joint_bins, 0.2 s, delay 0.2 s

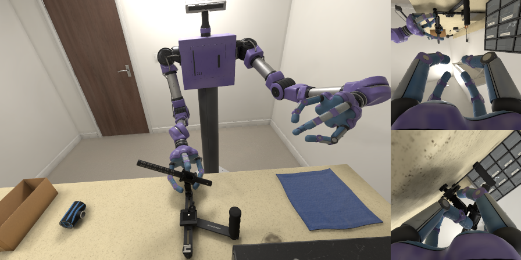R joints 10 -8 97 17 -44 -3, 777 -172 49, 93 13 -34, 34 4 94, 87, tips 0 34 121, 17 0 178, 0 140 161, -37 0 179. L joints 57 18 53 121 -110 -84, 804 204 289, 27 -93 -24, 70 37 -61, 46, tips 0 33 179, 33 0 179, 0 -33 179, -33 0 179. Camera 1244 -138 600, -85 1 -53, 7 99 -8

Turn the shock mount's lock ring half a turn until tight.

115 134 155 143 110 130 113 128 128 128 128 128 128 128 128 128 128 128 128 128 128 128 128 128 128 61 128 128 128 128 128 128 128 128 128 128 128 128
